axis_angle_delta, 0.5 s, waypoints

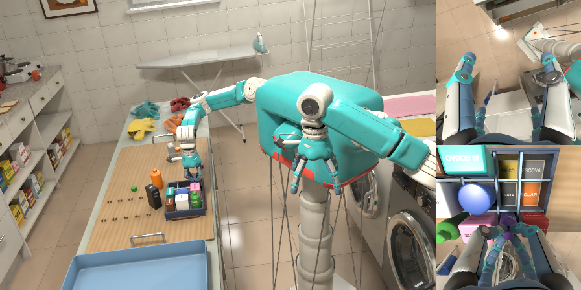R 350 -349 105, 0 0 -100, -97 -25 0, 12, tips 0 -12 123, 12 0 123, 0 14 123, -13 0 122. L 327 321 422, 0 0 -100, 0 -100 0, 126, tips 0 73 123, 73 0 123, 0 -73 123, -73 0 123. Base. Camera 935 913 996, -44 -76 -47, -83 55 -12

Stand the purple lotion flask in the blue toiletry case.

right position: 0.0 0.0 0.0; gripper: 1.6; thumb: 0.0 -0.2 0.0; index: 0.2 0.0 0.0; middle: 0.0 0.2 0.0; ring: -0.2 0.0 0.0
left position: 0.0 0.0 0.0
base: 0.0 0.0 0.0
